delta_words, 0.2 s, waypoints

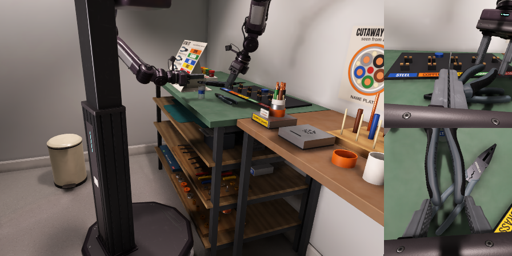R 184 246 1274, -37 91 19, 45 0 89, 44. L 50 223 1338, 97 0 26, 26 4 -96, 1. Base. Camera 1187, 1 35 94, 100 -2 0

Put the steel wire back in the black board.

R left 1 up 4 tipaway 0 close 6 L left 1 up 5 near 1 tipaway 0 open 4 B500500500
